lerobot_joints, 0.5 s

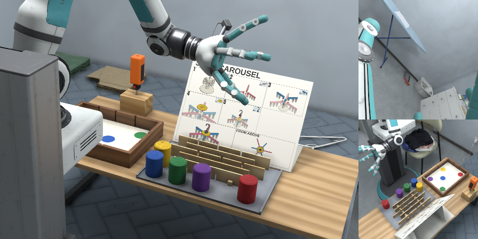R joints 25 14 134 -105 75 -122, 375 -408 784, -9 -99 -9, -100 9 1, 158, tips 0 -90 147, 112 -36 129, 53 73 147, -53 73 147, -112 -36 129. Torso joints 761. Camera -841 -644 1257, 84 29 -46, 35 -93 6
{"j1.pos": 25.4, "j2.pos": 14.3, "j3.pos": 133.7, "j4.pos": -104.7, "j5.pos": 74.7, "j6.pos": -121.7, "grip.pos": 100, "thumb_x.pos": 0.0, "thumb_y.pos": -89.9, "thumb_z.pos": 146.7, "index_x.pos": 112.2, "index_y.pos": -36.3, "index_z.pos": 129.1, "middle_x.pos": 52.8, "middle_y.pos": 72.8, "middle_z.pos": 146.7, "ring_x.pos": -52.8, "ring_y.pos": 72.7, "ring_z.pos": 146.7, "little_x.pos": -112.2, "little_y.pos": -36.3, "little_z.pos": 129.1, "t1.pos": 760.9}

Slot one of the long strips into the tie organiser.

{"j1.pos": 25.5, "j2.pos": 14.2, "j3.pos": 133.8, "j4.pos": -104.8, "j5.pos": 74.7, "j6.pos": -121.7, "grip.pos": 100, "thumb_x.pos": 0.0, "thumb_y.pos": -89.8, "thumb_z.pos": 146.7, "index_x.pos": 112.4, "index_y.pos": -36.3, "index_z.pos": 128.9, "middle_x.pos": 52.8, "middle_y.pos": 72.7, "middle_z.pos": 146.7, "ring_x.pos": -52.8, "ring_y.pos": 72.7, "ring_z.pos": 146.7, "little_x.pos": -112.4, "little_y.pos": -36.3, "little_z.pos": 128.9, "t1.pos": 709.1}
